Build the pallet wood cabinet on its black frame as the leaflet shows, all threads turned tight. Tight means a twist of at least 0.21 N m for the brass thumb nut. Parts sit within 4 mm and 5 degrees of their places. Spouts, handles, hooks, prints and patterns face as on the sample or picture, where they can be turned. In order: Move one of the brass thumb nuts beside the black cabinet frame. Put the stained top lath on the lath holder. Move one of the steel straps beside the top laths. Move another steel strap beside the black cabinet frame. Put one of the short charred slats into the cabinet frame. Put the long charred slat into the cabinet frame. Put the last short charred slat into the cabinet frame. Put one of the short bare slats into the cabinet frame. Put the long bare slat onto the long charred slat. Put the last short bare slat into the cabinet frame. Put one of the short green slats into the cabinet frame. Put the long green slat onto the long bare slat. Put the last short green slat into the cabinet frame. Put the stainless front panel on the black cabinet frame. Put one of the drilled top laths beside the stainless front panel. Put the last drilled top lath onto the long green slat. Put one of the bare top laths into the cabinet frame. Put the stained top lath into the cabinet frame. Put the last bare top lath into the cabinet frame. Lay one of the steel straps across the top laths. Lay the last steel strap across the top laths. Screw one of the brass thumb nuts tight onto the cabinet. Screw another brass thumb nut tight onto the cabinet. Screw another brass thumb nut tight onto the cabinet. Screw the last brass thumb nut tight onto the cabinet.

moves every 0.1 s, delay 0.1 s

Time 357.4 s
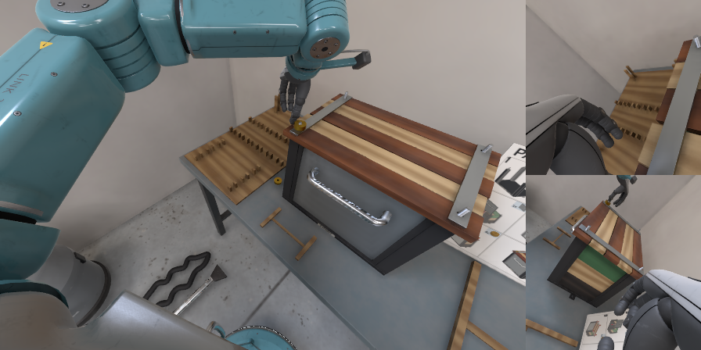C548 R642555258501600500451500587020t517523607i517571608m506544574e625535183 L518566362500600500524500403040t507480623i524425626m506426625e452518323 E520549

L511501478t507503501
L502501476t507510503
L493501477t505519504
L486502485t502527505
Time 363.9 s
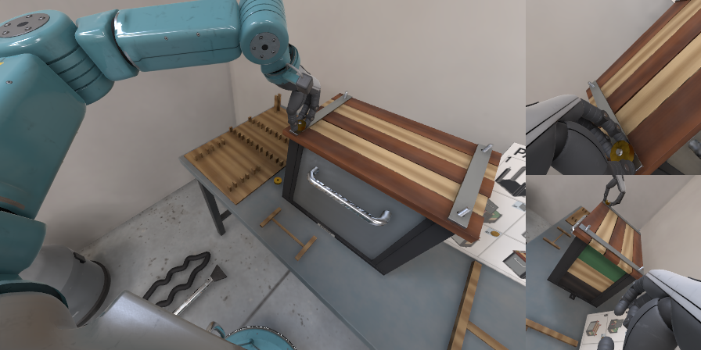C548 R642554258500600500451500587020t517523607i517571608m506544574e624535183 L520566349500600500428500431018t518471624i526436626m504440624e430525324 E520549

hold
Lt495479492i496515495m501508496
Lt497492498i499505499m501503499
L501498499t500501500i500499500m500499500
Lt500501500
L501498499t499501500i500499500m500498500
Lt499501500i500498500m500498500
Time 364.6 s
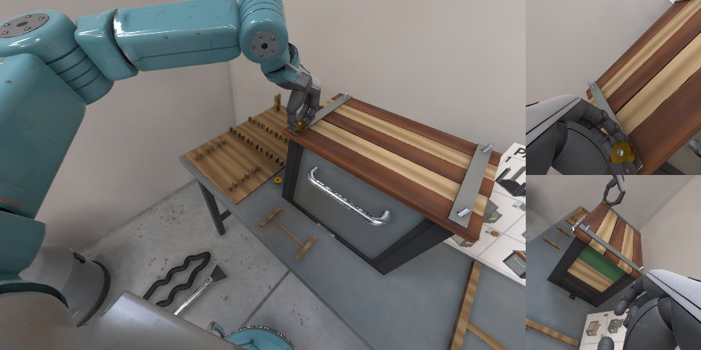C548 R642555258500600500451500587020t517523607i517571608m506544574e624535183 L520566350500600501427500431023t518474624i526434626m504438625e430525324 E520549

Lt499505500i500494500m500493500
Lt498508500i499493499m501489500
Lt498506500m502489499
Lt498502500m502495500
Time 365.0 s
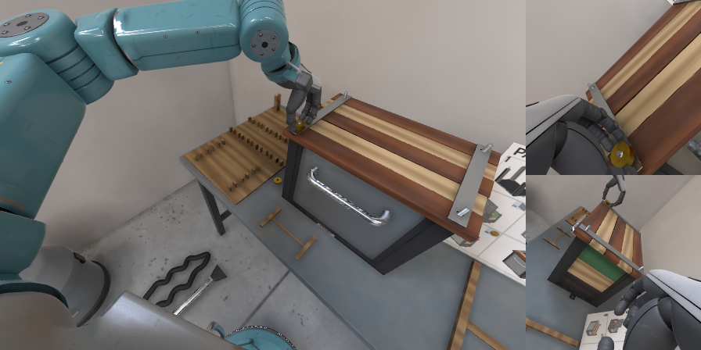C548 R642555258500600500451500587020t517523607i517571608m506544574e624535183 L520565349500600500427500432036t517480624i525428626m505429625e430524324 E520549

Li499500500
Rt500498504i500504506m500500505
Rt501490513i501515515m499502521 Lt500499500m500501500
Rt500477517i504527516m498523542
Rt499470511i506528508m500555543
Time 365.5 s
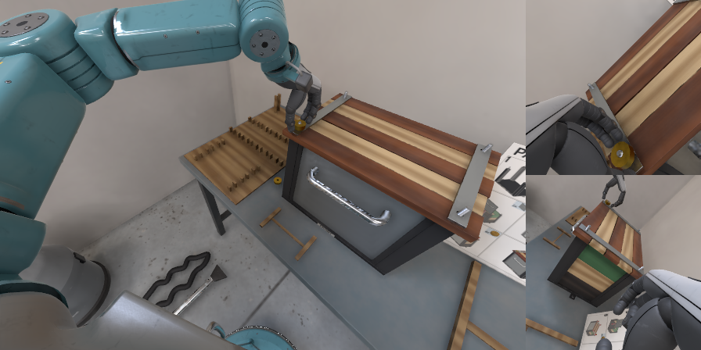C548 R642555258500600500451500587026t517519612i517577616m506543582e624535183 L520565349500600500427500432039t515480624i524427625m506426625e430524324 E520549

Rt500478503i505515502m501552527
Rt498489499i504504500m502537507
Rt498495499i502502500m501517500
hold
